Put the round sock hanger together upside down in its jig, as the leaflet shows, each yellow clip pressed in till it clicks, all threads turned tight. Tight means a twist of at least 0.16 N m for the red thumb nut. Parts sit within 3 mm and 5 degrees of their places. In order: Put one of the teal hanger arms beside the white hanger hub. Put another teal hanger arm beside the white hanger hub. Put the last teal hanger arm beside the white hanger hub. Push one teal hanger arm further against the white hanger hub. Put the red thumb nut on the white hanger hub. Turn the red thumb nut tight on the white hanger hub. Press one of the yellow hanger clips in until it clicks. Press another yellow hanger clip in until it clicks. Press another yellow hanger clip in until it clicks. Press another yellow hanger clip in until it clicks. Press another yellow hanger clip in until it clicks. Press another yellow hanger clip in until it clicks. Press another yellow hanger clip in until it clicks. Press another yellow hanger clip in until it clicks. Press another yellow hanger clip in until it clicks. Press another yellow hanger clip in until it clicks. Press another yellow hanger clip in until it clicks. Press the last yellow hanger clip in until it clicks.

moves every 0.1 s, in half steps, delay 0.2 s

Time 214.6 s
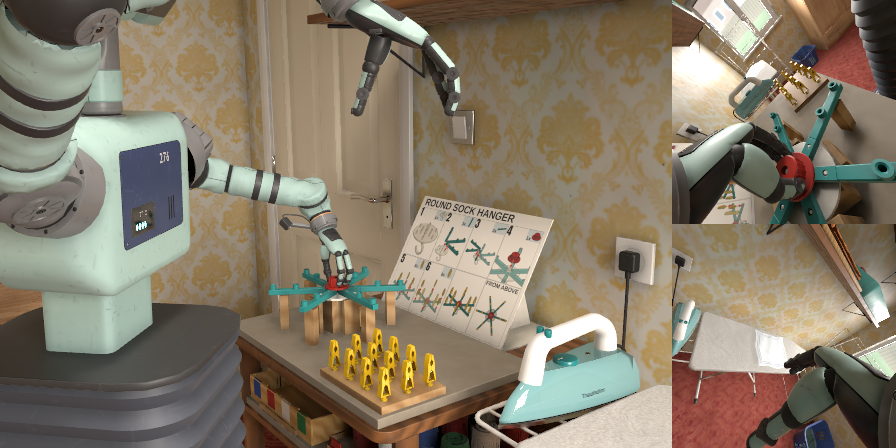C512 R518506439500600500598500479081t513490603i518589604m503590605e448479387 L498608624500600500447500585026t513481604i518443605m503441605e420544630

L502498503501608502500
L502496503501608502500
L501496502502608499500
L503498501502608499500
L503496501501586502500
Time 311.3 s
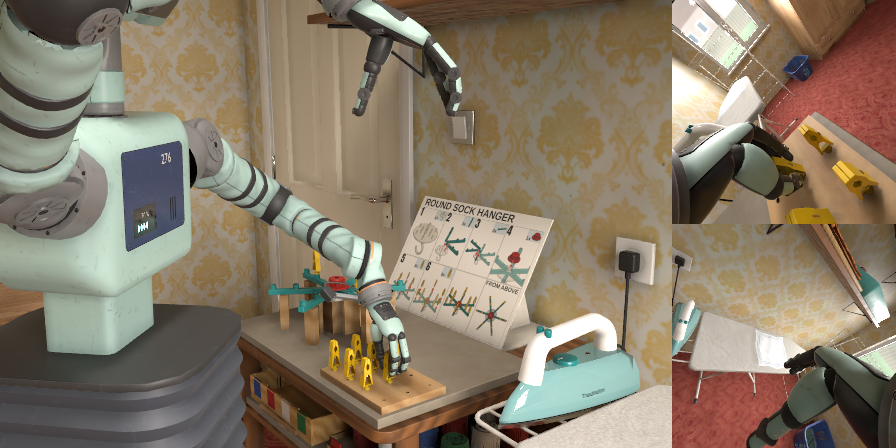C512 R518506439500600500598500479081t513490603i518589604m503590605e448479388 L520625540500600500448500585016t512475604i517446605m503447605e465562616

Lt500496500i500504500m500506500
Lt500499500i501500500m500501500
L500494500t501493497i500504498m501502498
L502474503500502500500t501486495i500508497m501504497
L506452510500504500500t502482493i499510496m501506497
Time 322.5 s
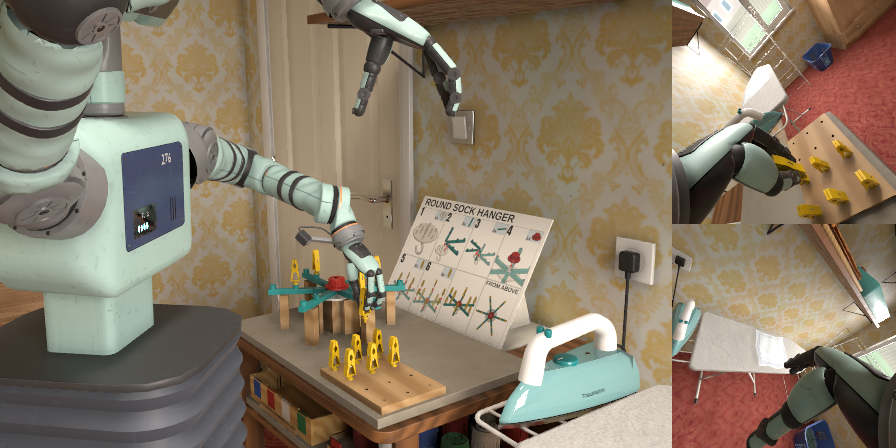C512 R518506439500600500598500479081t513490603i518589604m503590605e448479388 L510600561500600499431500572007t513471604i518453605m504451605e446540630

L460478599503482501500e394494501
L455484602502480499500e386528487
L449492600503482501500e382554475
L441504591503482501500e391576459
L439516574501484502500e405576451
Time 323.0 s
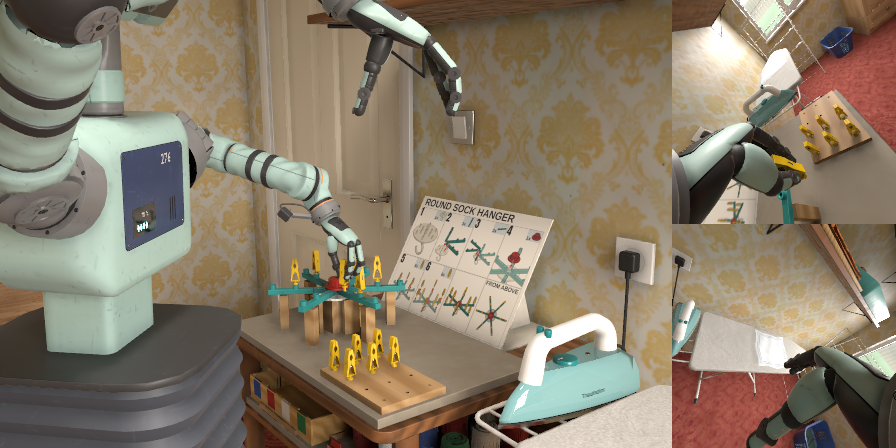C512 R518506439500600500598500479081t513490603i518589604m503590605e448479388 L501594588501600499420501560007t513471604i518453605m504451605e418532631

L449526543501488502500e435552459
L468528516503492501500
L486516503
L496504500
hold
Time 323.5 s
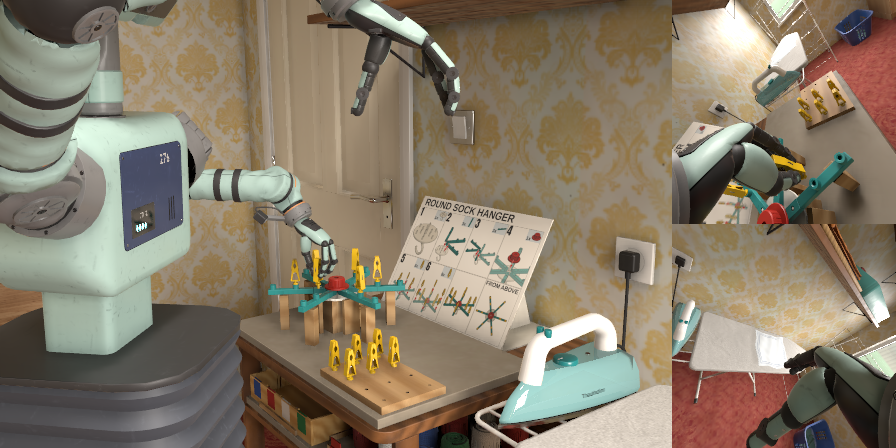C512 R517506439500600500598500479081t513490603i518589604m503590605e448479388 L488598604501600500413501549007t513471604i518453605m504451605e397548621

hold
hold
hold
hold
L496500500500494500500
L494504501500490500500
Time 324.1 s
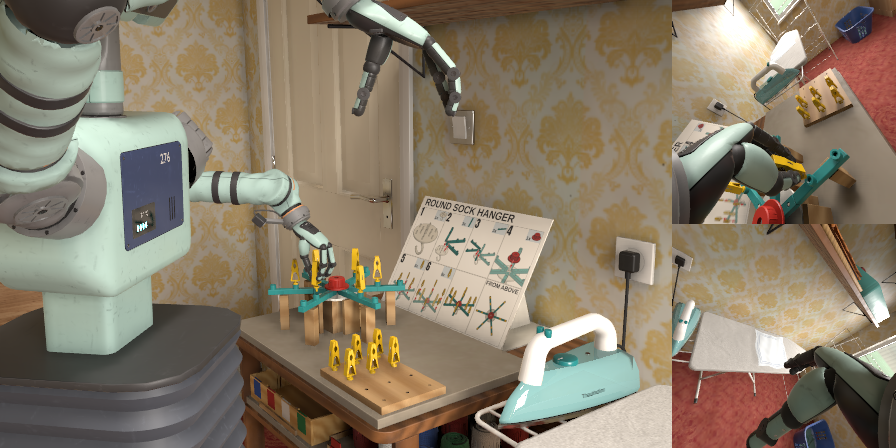C512 R518506439500600500598500479081t513490603i518589604m503590605e448479388 L488599604500600500413500549007t513471604i518453605m504451605e396548621

L496508500
L497512499500498500500
L498516501
L499518498
L499518498
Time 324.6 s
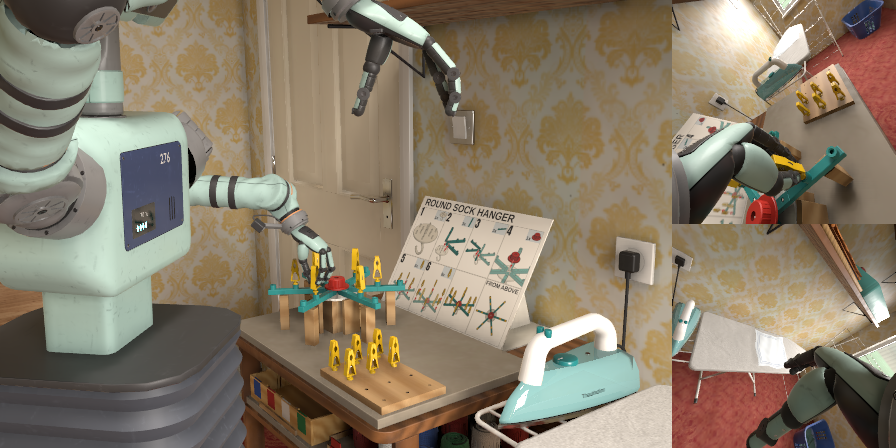C512 R518506439500600500598500479081t513490603i518589604m503590605e448479388 L487602604500600500410500545007t512471604i518453605m504451605e395550620

L497520499
L498518501
L498512501
L498498501
L498488501
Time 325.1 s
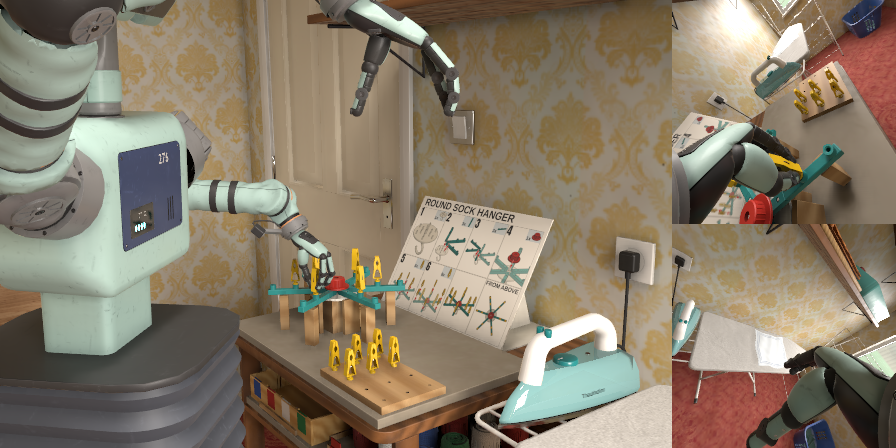C512 R517506439500600500598500479081t513490603i518589604m503590605e448479388 L487605604500600501410500545006t511471604i518453605m504451604e396552619

L498488501
L499490498
hold
hold
hold
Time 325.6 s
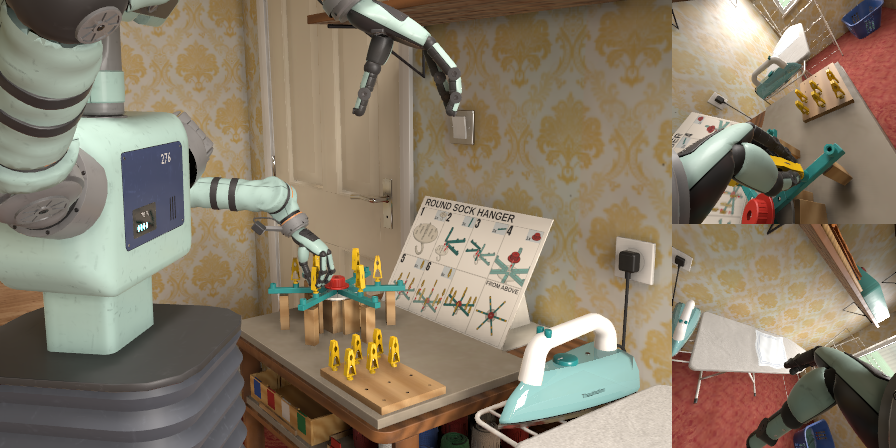C512 R518506439500600500598500479081t513490603i518589604m503590605e448479388 L487603604500600500410500545007t512472604i518453605m504451605e395550620

hold
L499498498t501491497i499506498m500503499
L497500499t499500500i500501500m500501500
Lt500501500i500499500m500499500
L499492498t500501500i500498500m500498500
L499468498t500501500i500498500m500497500
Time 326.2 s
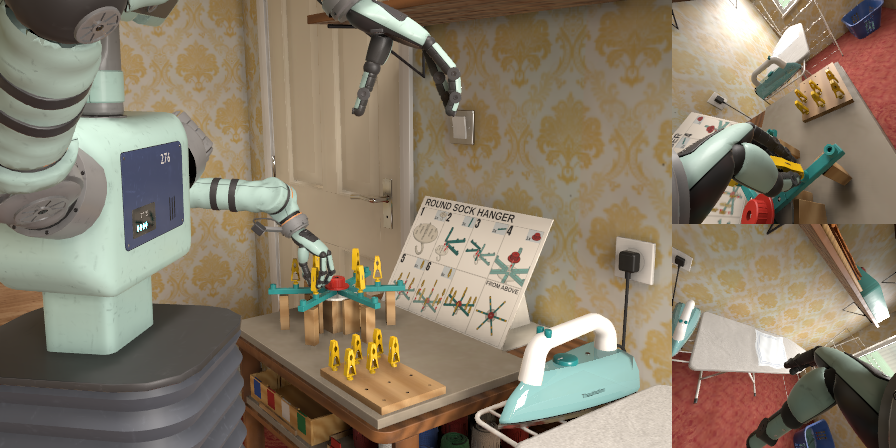C512 R518506439500600500598500479081t513490603i518589604m503590605e448479388 L487604604500600500410500545009t511473605i518452606m504450605e395550619

L499442498t500502500i500497500m500497500e495488503
L501418495500506500500t501505500i500493500m500495500e504498502
L506400490500512500500t501504500e516504507
L517398477500516500500e535490521
L532408459500518500500e555470535
